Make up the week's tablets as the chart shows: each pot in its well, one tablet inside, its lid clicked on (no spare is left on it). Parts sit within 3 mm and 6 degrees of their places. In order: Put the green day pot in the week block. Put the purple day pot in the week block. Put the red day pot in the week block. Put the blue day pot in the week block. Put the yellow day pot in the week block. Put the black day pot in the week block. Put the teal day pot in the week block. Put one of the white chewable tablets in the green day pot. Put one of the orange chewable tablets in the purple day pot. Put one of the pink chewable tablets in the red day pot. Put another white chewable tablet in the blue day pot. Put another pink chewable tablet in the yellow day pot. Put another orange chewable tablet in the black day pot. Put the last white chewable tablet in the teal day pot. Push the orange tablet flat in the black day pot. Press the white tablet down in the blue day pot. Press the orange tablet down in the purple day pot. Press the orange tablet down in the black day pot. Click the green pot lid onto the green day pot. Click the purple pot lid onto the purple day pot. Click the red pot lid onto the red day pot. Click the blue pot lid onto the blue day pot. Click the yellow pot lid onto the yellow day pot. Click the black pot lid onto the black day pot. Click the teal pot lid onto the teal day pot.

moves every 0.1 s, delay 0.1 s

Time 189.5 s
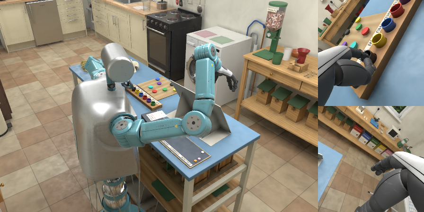C533 R571654513500600500593500536096t515488623i521606624m504606625e538656454 L435767715500600500402500480000t533422594i529390621m506460564e395687653

L500487500
L499485500
L501484500
L504485501
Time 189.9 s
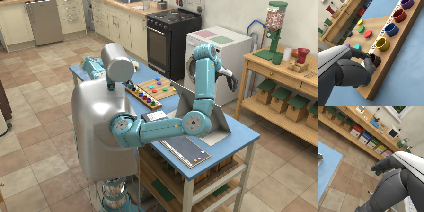C533 R571654513500600500593500536096t515488623i521606624m504606625e538656454 L435761715500600500402500481000t533422594i529390621m506460564e392686652

L509485503
L516479506
L522473508
L524472509
